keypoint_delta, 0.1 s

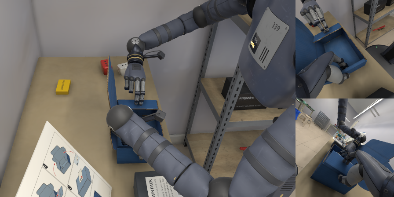R 16 633 777, -1 87 -49, 7 -49 -87, 44, tips 16 20 124, 23 80 125, 6 79 124, -10 42 57, -22 42 52. L 33 683 571, 28 94 -21, 4 -23 -97, 4, tips 15 -32 125, 23 -51 124, 8 -52 123, -10 -43 54, -22 -42 50. Base. Camera 723, 5 63 78, 100 -8 0

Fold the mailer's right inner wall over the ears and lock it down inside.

R499504491501500507500510512t500500501i501499500m500500500r500500501l501499501 L501513498504498502505497494t503465485i497512494m496512494r499501502l500500500 B500500500
